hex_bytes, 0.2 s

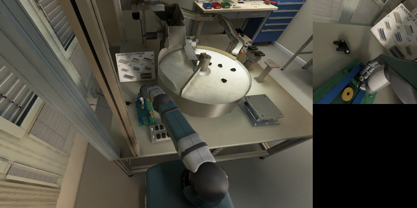R -128 886 721, 6 99 -14, -38 15 91, 18, tips 15 30 124, 24 63 125, 6 64 125. Base. Camera 919, 0 79 62, 100 0 0

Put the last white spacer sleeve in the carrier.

803802813800800800CE8800800800800800800800800800800800800
